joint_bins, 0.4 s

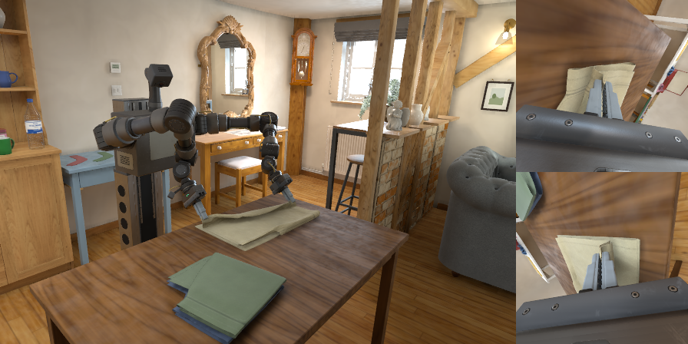R joints 111 -8 -136 133 -74 -40 149, 485 -132 52, 66 -7 -75, -74 8 -66, 3. L joints 96 46 -122 107 -28 -39 39, 650 291 38, 73 -8 -68, 67 -7 74, 4. Torso joints 635. Base. Camera 1380 -1048 612, -55 79 -28, 82 58 3

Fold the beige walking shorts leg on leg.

115 116 117 123 119 116 147 12 120 131 126 129 148 118 113 0 128 128 128 128
